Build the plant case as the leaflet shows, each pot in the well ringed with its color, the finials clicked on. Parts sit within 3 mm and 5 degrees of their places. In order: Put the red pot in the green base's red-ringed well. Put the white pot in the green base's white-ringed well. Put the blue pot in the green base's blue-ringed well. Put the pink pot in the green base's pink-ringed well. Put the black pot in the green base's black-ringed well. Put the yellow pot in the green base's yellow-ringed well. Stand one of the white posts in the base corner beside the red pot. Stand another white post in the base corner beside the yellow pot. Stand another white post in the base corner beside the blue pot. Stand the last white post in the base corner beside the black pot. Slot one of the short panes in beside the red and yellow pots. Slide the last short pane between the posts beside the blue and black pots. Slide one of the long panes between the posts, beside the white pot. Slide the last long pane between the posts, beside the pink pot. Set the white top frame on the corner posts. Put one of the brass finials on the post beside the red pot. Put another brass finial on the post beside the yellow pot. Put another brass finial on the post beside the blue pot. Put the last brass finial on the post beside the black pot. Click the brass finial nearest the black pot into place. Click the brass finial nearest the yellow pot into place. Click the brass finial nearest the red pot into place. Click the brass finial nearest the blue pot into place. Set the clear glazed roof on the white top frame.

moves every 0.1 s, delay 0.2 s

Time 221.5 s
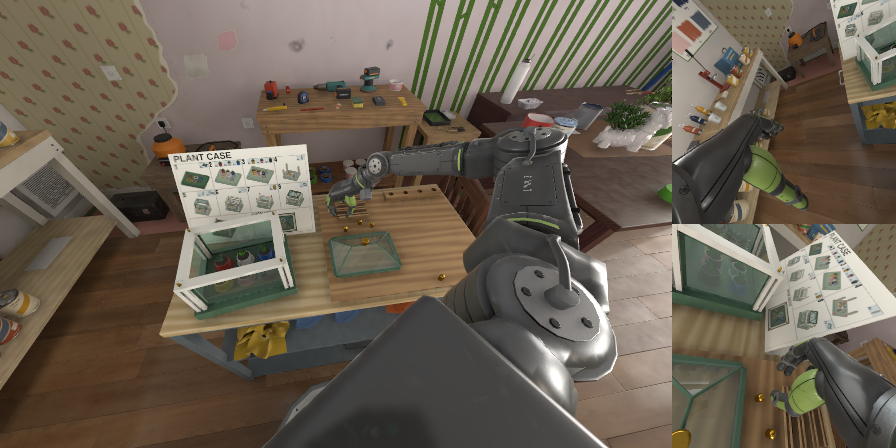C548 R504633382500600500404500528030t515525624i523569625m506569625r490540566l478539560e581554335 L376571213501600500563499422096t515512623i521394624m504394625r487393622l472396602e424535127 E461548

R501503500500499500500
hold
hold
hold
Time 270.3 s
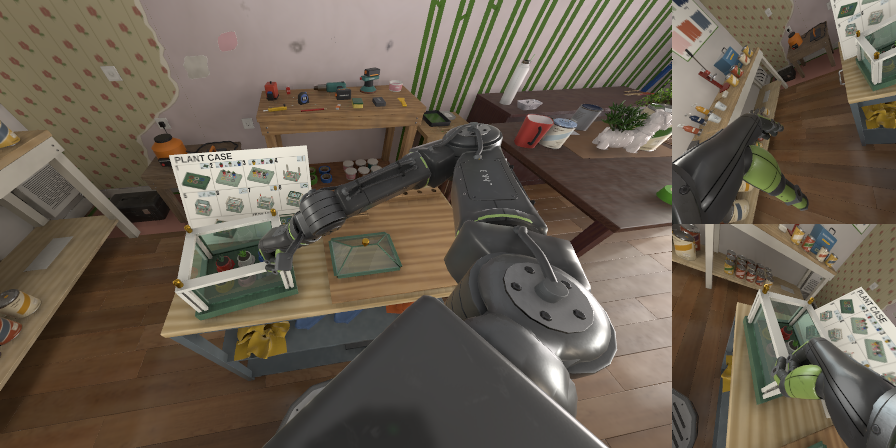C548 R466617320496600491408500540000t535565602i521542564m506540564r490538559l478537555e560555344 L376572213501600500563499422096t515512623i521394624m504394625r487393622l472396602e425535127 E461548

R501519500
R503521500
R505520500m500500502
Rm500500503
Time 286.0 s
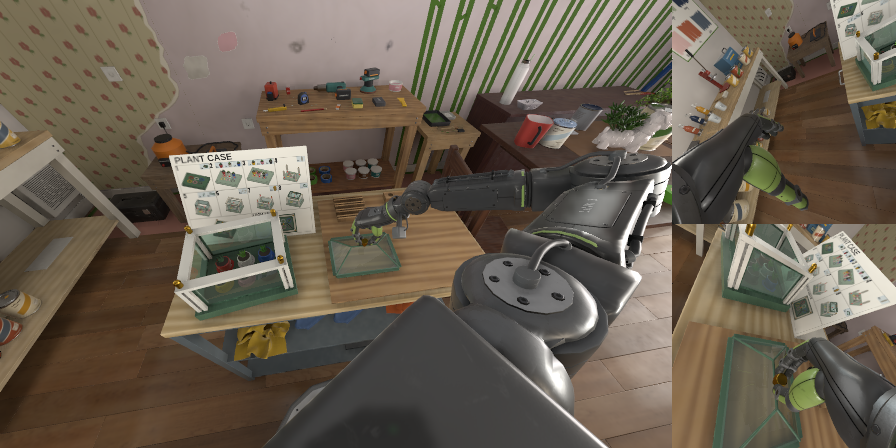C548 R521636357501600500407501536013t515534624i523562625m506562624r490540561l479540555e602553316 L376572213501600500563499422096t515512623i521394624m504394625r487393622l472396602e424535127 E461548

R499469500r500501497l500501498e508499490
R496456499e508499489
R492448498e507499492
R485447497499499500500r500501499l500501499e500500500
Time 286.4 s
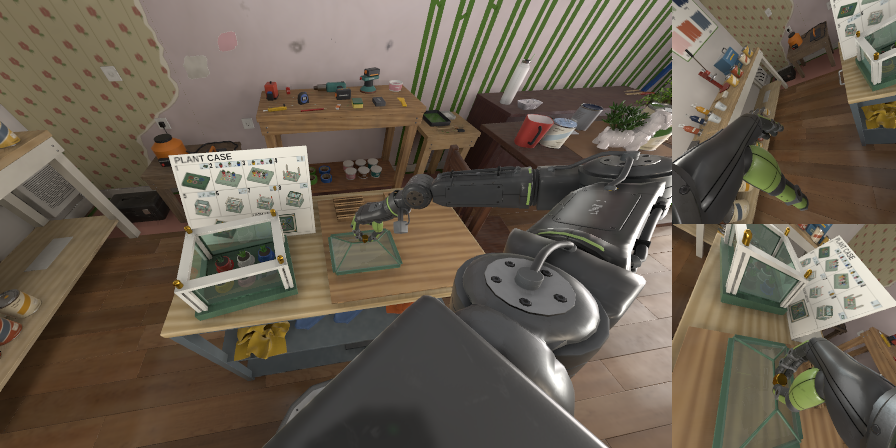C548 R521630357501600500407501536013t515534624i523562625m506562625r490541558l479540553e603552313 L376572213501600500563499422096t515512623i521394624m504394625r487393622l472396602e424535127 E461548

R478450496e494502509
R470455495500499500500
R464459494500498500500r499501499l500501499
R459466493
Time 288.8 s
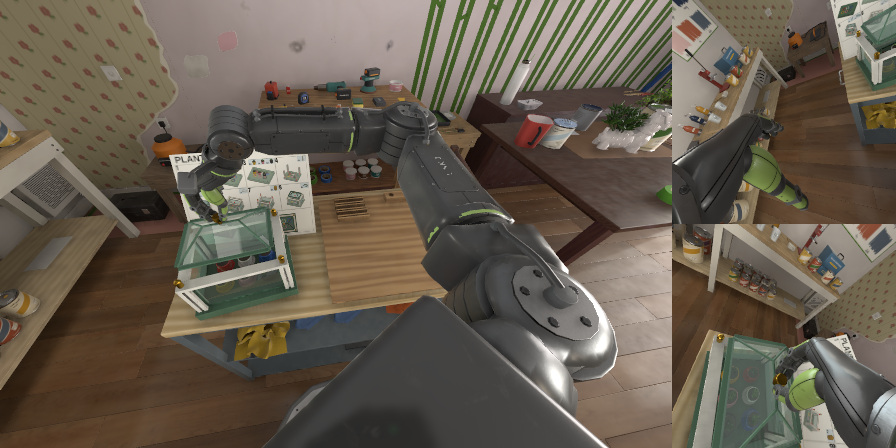C548 R431591338501600500403501523013t515534624i523562625m506562625r489543556l478542551e530548346 L376572213501600500563499422096t515512623i521394624m504394625r487393622l472396602e425535127 E461548

hold
R503499500
R504499499
hold
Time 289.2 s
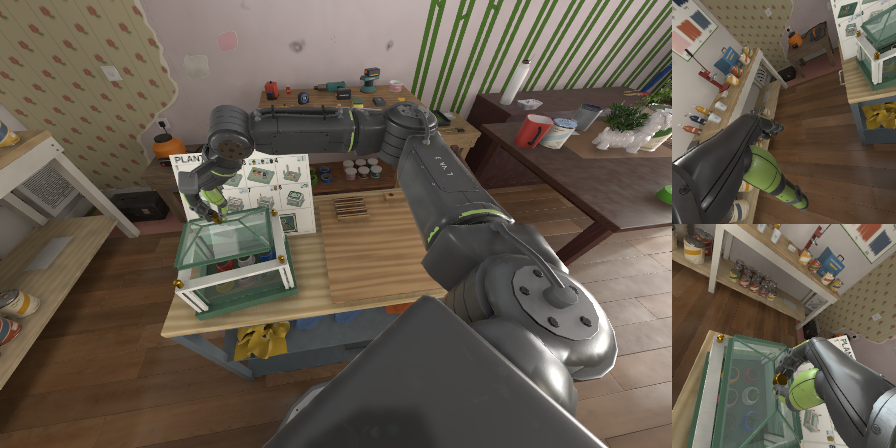C548 R431591338500600500403500523013t515534624i523562625m506562625r489543556l478542551e530548346 L376572213501600500563499422096t515512623i521394624m504394625r487393622l472396602e425535127 E461548

hold
hold
R501498500
hold
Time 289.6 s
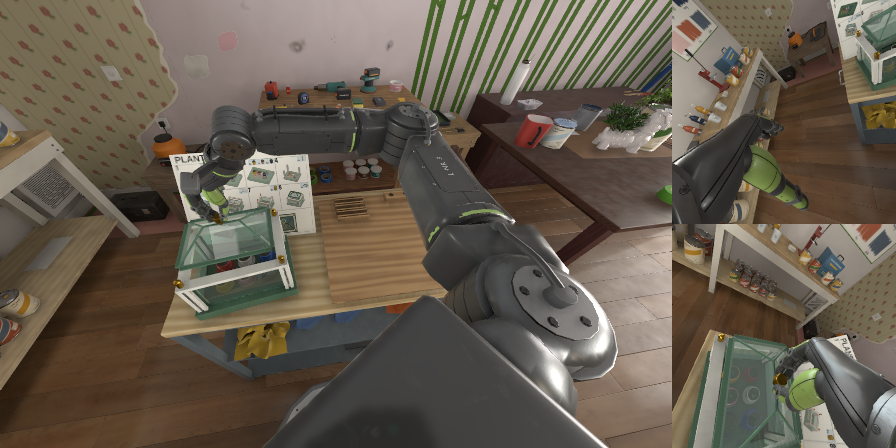C548 R431591338500600500403500523013t515534624i523562625m506562625r489543556l478542551e530548346 L376572213501600500563499422096t515512623i521394624m504394625r487393622l472396602e425535127 E461548

hold
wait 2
R503499499
R505501498500498501500
R504502498
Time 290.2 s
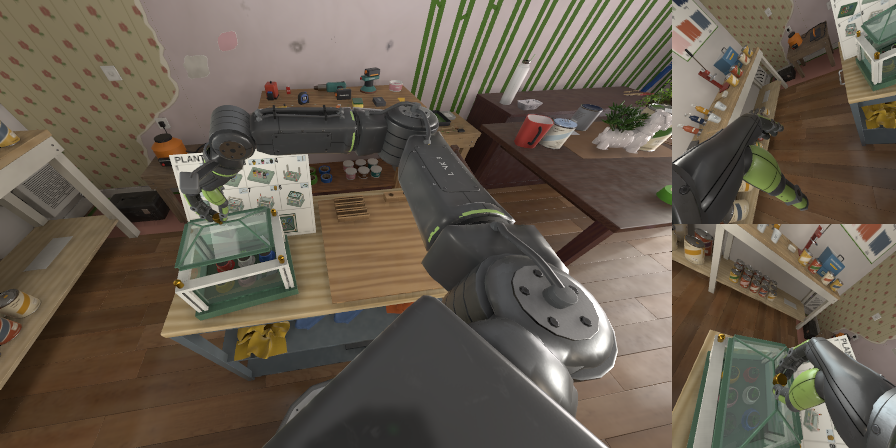C548 R431591338500600500403500523013t515534624i523562625m506562625r489543556l478542551e530548346 L376572213501600500563499422096t515512623i521394624m504394625r487393622l472396602e425535127 E461548

R503502499
R502503500
R501505500t501517494
R501508500
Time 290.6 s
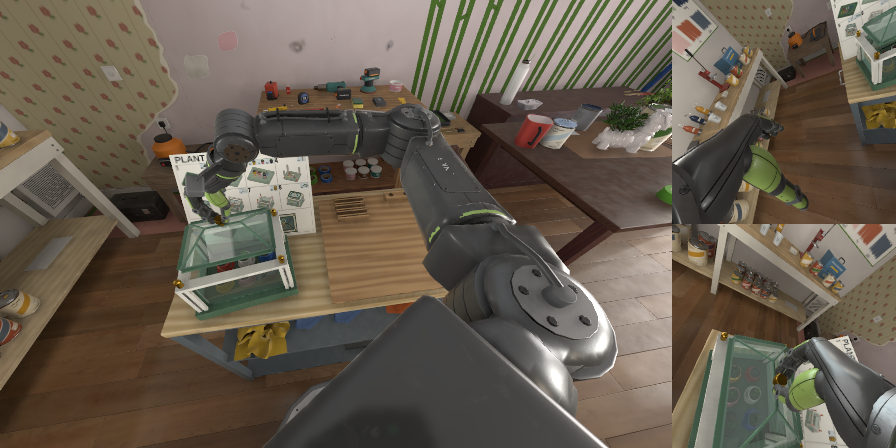C548 R432592338499600500402500521013t515534624i523562625m506562625r489543556l478542551e532549347 L376572213501600500563499422096t515512623i521394624m504394625r487393622l472396602e425535127 E461548

R502511500
R502514500
R502514500
R502510499
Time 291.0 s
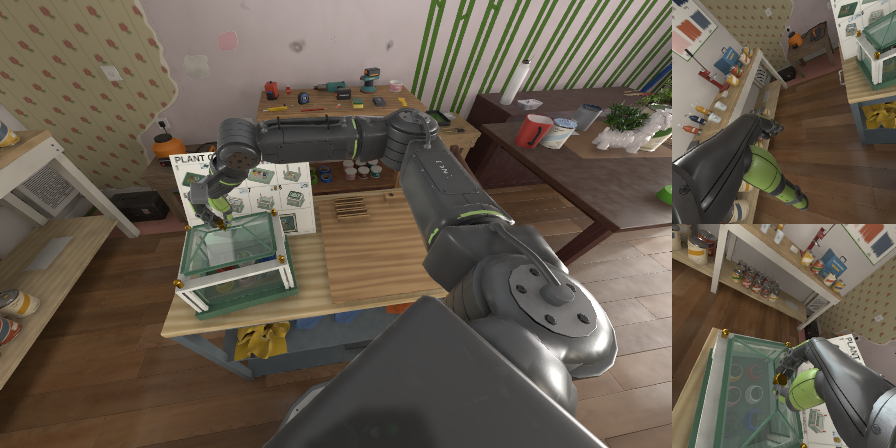C548 R432596338500600500402500521013t515534624i523562625m506562625r489543556l478542551e532551347 L376572213501600500563499422096t515512623i521394624m504394625r487393622l472396602e425535127 E461548

R502505499
hold
hold
hold
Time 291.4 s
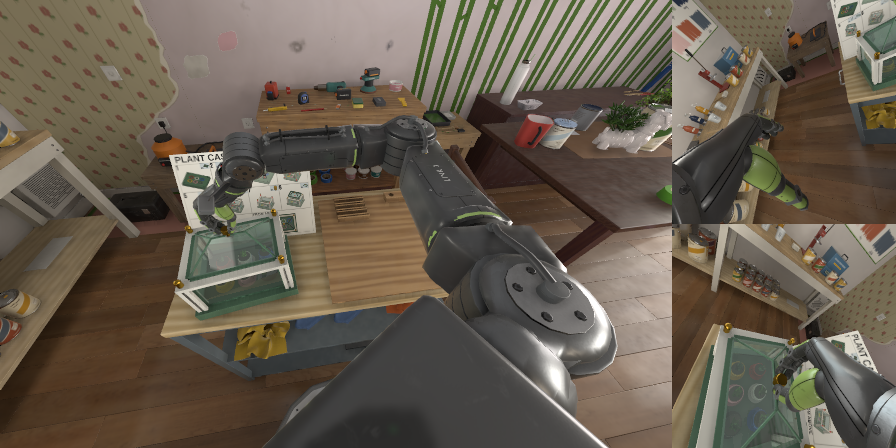C548 R432601338499600500402500521013t515534624i523562625m506562625r489543556l478542551e532554347 L376572213501600500563499422096t515512623i521394624m504394625r487393622l472396602e425535127 E461548

R501500500t501508498i500495499m500496499
Rt500501500i500499500m500499500
Rt500498500i500502500m500502500
Rt500496500i499504500m500504500
Rt500492500i499508500m500508500r500499502l500499501
Rt500491500i500508500m500508500r501497503l501497503
Rt500494500i500504500m500504500r500498506l501498506
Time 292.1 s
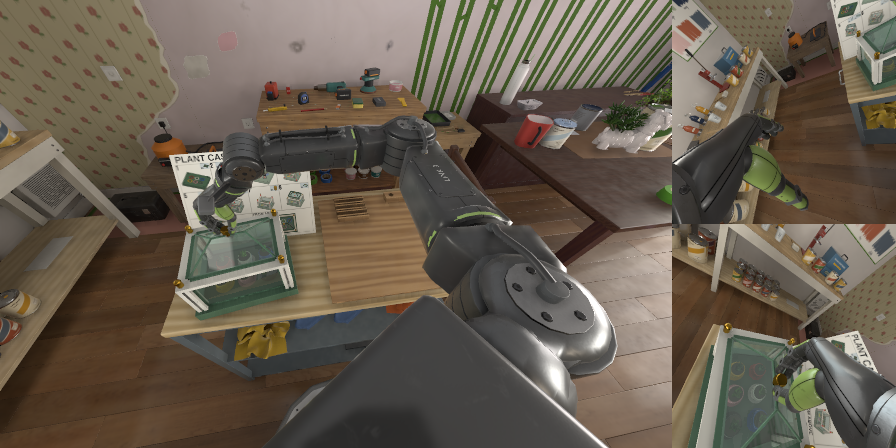C548 R432601338500600500402500521018t515531624i524564625m506564625r489543556l478542551e532554347 L376572213501600500563499422096t515512623i521394624m504394625r487393622l472396602e425535127 E461548

Rr500499504l501499504
R502492500r500500503l500500502
R502481500r500500502l500500502
R508472502r500500502
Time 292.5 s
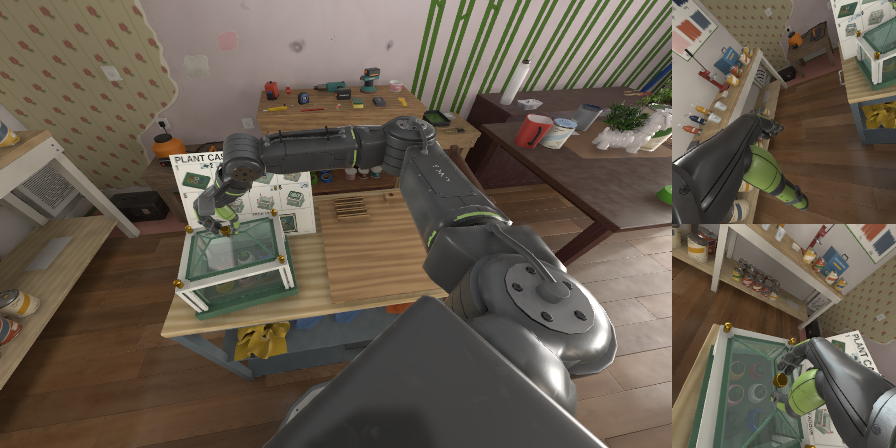C548 R432602338500600500402500521032t515523624i523571625m506571625r490540561l478540556e532554347 L376572213501600500563499422096t515512623i521394624m504394625r487393622l472396602e425535127 E461548

R518469505r500500502e515482500
R531471509t500487501i501513500m500512501r500500502l501500502 Le501498500
R544478512t500475501i501524500m500524501r500500502
R550484515500500500500t500476500i500524500m500524500r500500502
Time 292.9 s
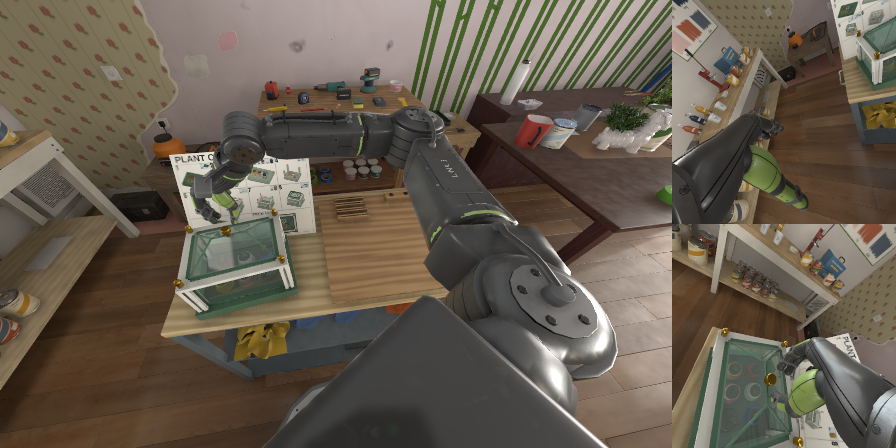C548 R435591339499600500402499521032t515523624i523570625m506571625r490540563l478540557e535548347 L376572213501600500563499422096t515512623i521394624m504394625r487393622l472396602e425535127 E461548

R552490516
R552492516
R552495515500500499500
R552497515t500499500
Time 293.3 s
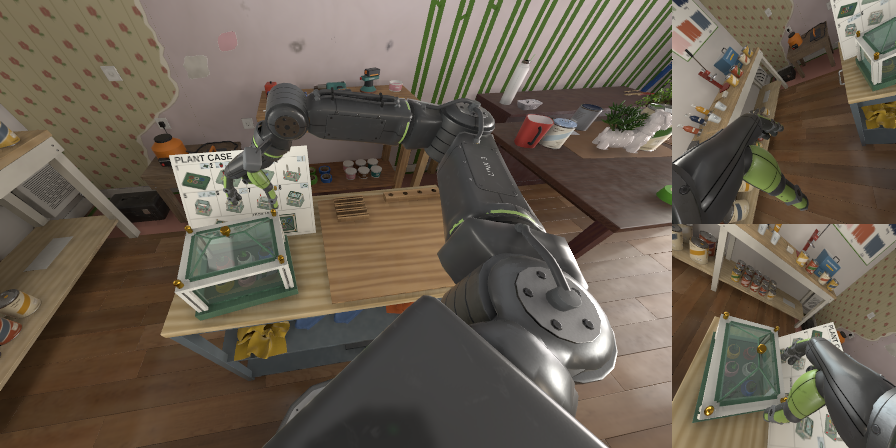C548 R455584345499600500402499522081t515499625i524595626m506595625r490540566l479540559e555547345 L376572213501600500563499422096t515512623i521394624m504394625r487393622l472396602e425535127 E461548

R552499516
R551501515
R547502514
R540502513
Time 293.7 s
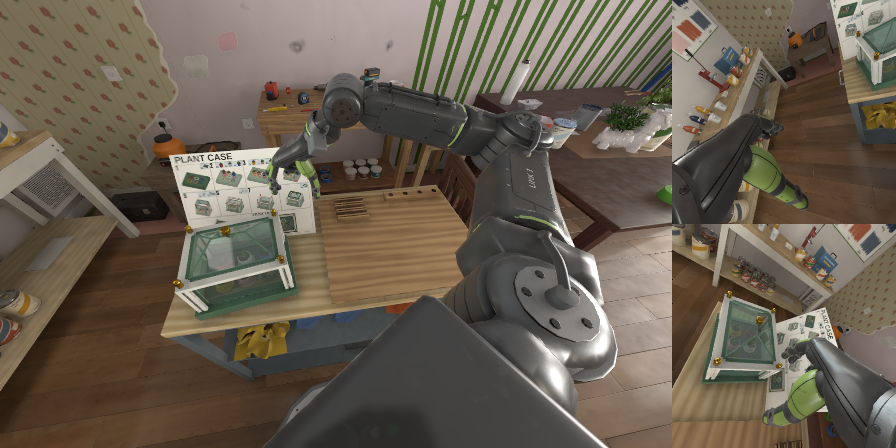C548 R478583352500600500402500522084t515497624i523596626m506596625r490540566l479540559e576549338 L376572213501600500563499422096t515512623i521394624m504394625r487393622l472396602e425535127 E461548

R533503511500500499500
R524503508
R516502505
R509501503
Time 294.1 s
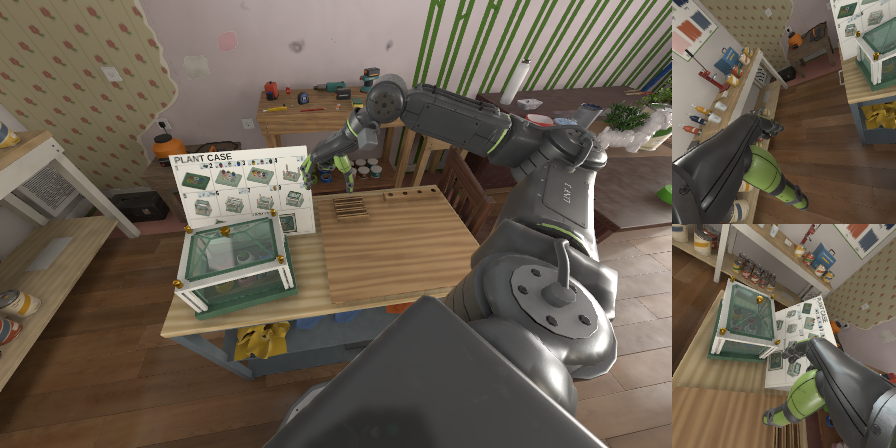C548 R496584358500600500402500521085t515497624i523596626m506596625r490540566l479540559e589551329 L376572213501600500563499422096t515512623i521394624m504394625r487393622l472396602e425535127 E461548

hold
hold
hold
hold
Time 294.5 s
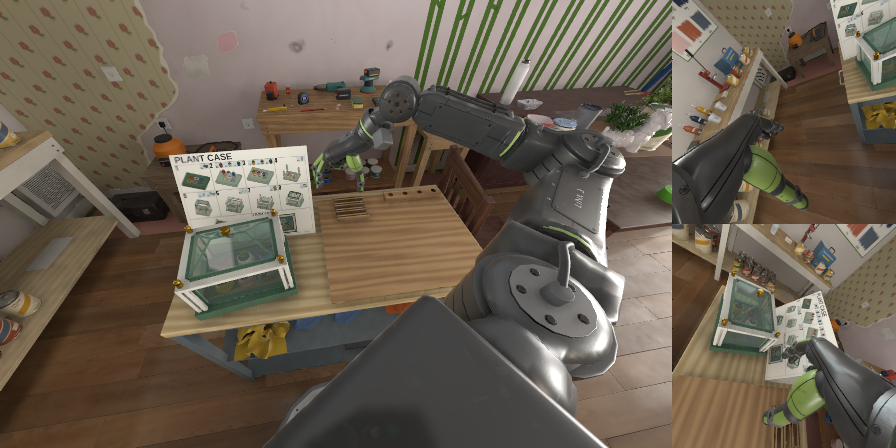C548 R501585359500600500402500521085t515497624i523596626m506596625r490540566l479540559e592552326 L376572213501600500563499422096t515512623i521394624m504394625r487393622l472396602e425535127 E461548

hold
R499500500
R498500500
hold
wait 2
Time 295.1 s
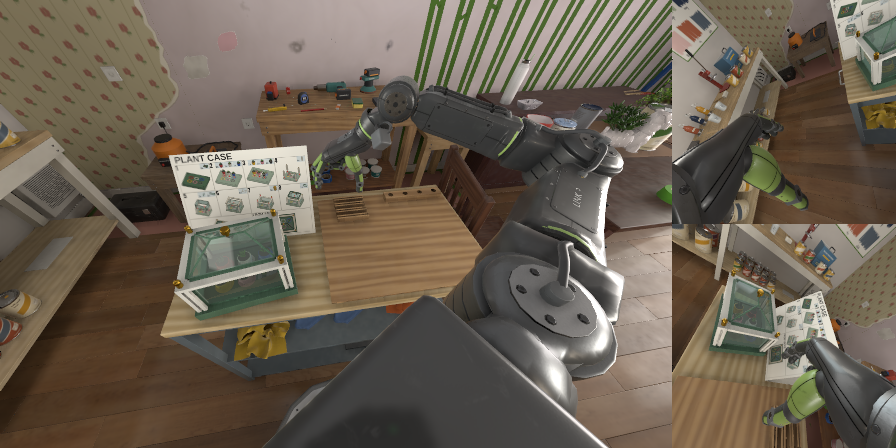C548 R500585359501600500402500521085t515497624i523596626m506596625r490540566l479540559e591552327 L376572213501600500563499422096t515512623i521394624m504394625r487393622l472396602e425535127 E461548

hold
hold
hold
hold
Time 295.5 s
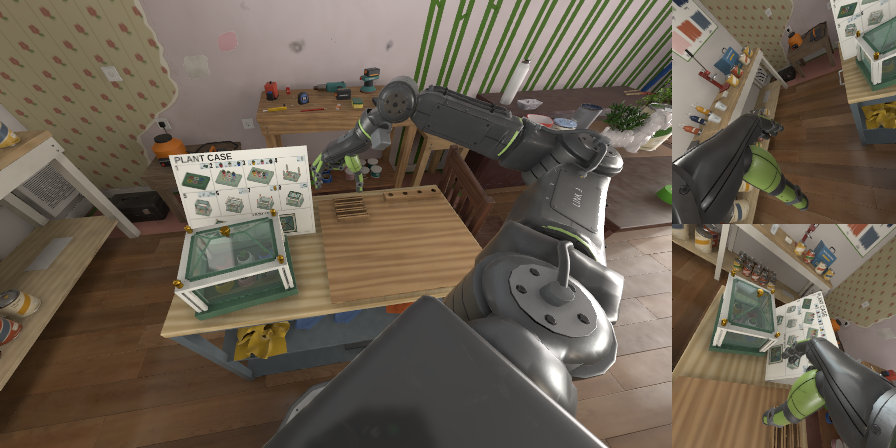C548 R500585359501600500402500521085t515497624i523596626m506596625r490540566l479540559e591552327 L376572213501600500563499422096t515512623i521394624m504394625r487393622l472396602e425535127 E461548

hold
hold
hold
hold
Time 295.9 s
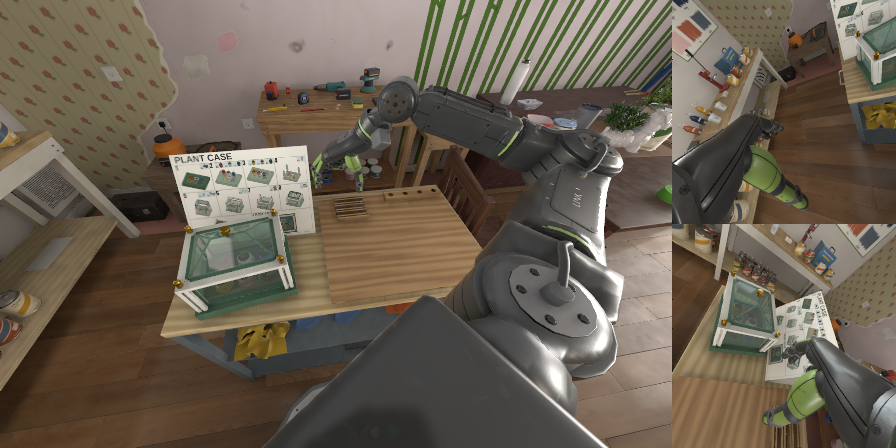C548 R500585359501600500402500521085t515497624i523596626m506596625r490540566l479540559e591552327 L376572213501600500563499422096t515512623i521394624m504394625r487393622l472396602e425535127 E461548

done
